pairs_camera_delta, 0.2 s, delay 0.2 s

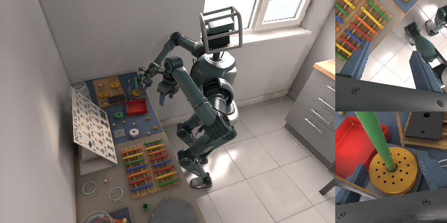R -217 -149 1481, -56 82 -6, -74 -47 48, 76. L -6 -58 986, -14 64 76, 64 -52 56, 59. Base. Camera 979, 2 -72 -69

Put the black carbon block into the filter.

R: position x=+4 y=-5 z=+2 rotation rx=+0.0 ry=+0.1 rz=+0.0 grip=+7 | L: position x=+0 y=+0 z=+0 grip=-1 | base forward=+0 left=+0 turn_left=+0.0
